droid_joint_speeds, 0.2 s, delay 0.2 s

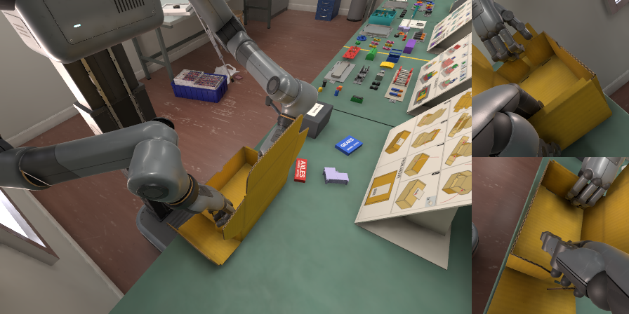R joints 5 29 -33 113 34 -83 -31, 431 -146 875, -6 -33 -94, 30 89 -33, 0, tips 67 95 79, 27 81 105, 6 86 112, -16 79 106. L joints 11 31 -31 96 65 -70 -63, 458 120 828, 0 -1 -100, 0 100 -1, 4, tips 16 -42 122, 25 -62 124, 6 -63 124, -14 -64 120. Torso joints 787. Base. Camera 664 -266 1347, -45 51 -73, 80 60 -6

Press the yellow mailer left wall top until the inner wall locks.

[0.14, -0.22, -0.38, 0.19, -0.23, -0.31, 0.15, 1.00, 0.000, 0.000, 0.000, 0.000, 0.000, 0.000, 0.000, 0.000, 0.000, -0.001, -0.005, -0.005, 0.00, 0.00, 0.00, 0.00, 0.00, 0.00, 0.01, 1.00, 0.000, 0.000, 0.000, 0.000, 0.000, 0.000, 0.000, 0.000, 0.000, 0.000, 0.000, 0.000, -0.001, 0.000, 0.000, 0.00]
